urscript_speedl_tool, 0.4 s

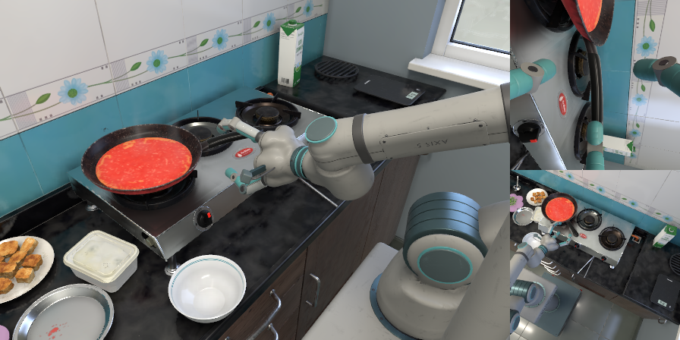R -33 474 722, -67 28 68, 23 -80 55, 96, tips 0 -58 179, 50 29 179, -50 29 179. Camera 696, 1 60 80, 100 -1 0

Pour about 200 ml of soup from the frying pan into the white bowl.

speedl(in_tool([-0.035, 0.057, 0.049, -0.08, 0.08, -0.71]), a=5)
rq_move(121)
set_thumb([0.000, 0.000, 0.000])
set_index([0.000, 0.000, 0.000])
set_middle([0.000, 0.000, 0.000])
